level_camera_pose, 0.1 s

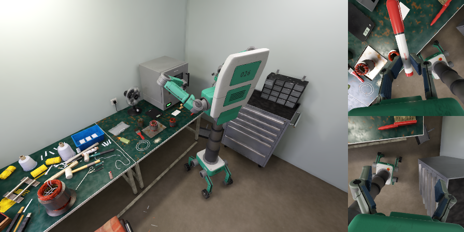R 487 880 1699, -8 99 15, 88 0 47, 116. L 80 980 1602, -6 97 26, 99 2 16, 17. Base. Camera 1351, 0 61 79, 100 1 0
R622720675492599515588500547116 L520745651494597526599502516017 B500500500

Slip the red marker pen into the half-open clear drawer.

L521732651492596527598502522000
